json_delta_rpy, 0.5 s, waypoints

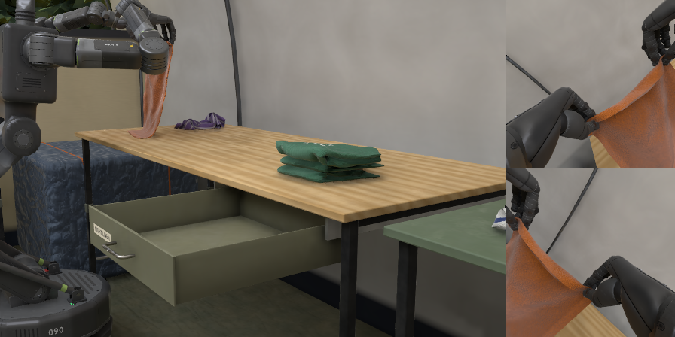R 541 -16 1149, 47 13 -87, 84 25 49, 0, tips 15 39 125, 21 52 126, 5 53 126, -13 47 122, -28 48 110. L 538 190 1153, 48 -13 -87, -84 23 -50, 0, tips 16 -36 125, 21 -50 126, 4 -50 126, -13 -47 122, -27 -49 109. Base. Camera -415 -2104 1062, 53 83 -18, 84 -54 0

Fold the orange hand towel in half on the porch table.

{"right": {"position": {"x": 1.7, "y": -1.8, "z": 5.2}, "rotation": {"roll": 0.0, "pitch": -0.1, "yaw": 0.0}, "thumb": {"thumb_x": 6.1, "thumb_y": 44.1, "thumb_z": -27.0}, "index": {"index_x": -3.2, "index_y": -27.7, "index_z": -14.0}, "middle": {"middle_x": -0.1, "middle_y": -14.7, "middle_z": -8.2}, "ring": {"ring_x": 0.0, "ring_y": -0.1, "ring_z": 0.0}, "little": {"little_x": 0.1, "little_y": 0.0, "little_z": 0.0}}, "left": {"position": {"x": 1.7, "y": -2.1, "z": 5.0}, "thumb": {"thumb_x": 5.3, "thumb_y": -46.3, "thumb_z": -27.4}, "index": {"index_x": -3.2, "index_y": 26.7, "index_z": -13.9}, "middle": {"middle_x": 1.2, "middle_y": 15.5, "middle_z": -9.0}, "ring": {"ring_x": 0.0, "ring_y": -0.8, "ring_z": 0.0}, "little": {"little_x": 0.0, "little_y": 0.1, "little_z": 0.0}}, "base": {"forward": -0.1, "left": -0.2, "turn_left": 0.0}}
